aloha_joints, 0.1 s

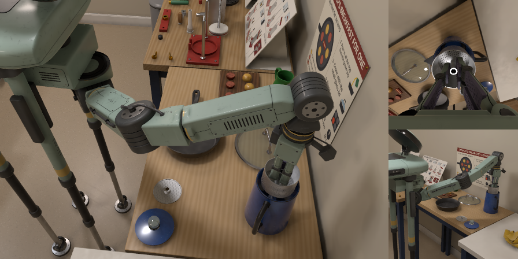R joints 53 112 -79 54 -78 112 29, 786 -244 213, -1 -1 -100, -40 -92 1, 13. Torso joints 618. Base. Camera 637 -714 868, -9 66 -75, 99 14 1
[0.918, 1.957, -1.371, 0.940, -1.364, 1.956, 0.511, 0.11, 0.618, 0.000, 0.000, 0.000]

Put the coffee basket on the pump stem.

[0.956, 1.918, -1.372, 1.020, -1.364, 1.914, 0.549, 0.00, 0.618, 0.000, 0.000, 0.000]
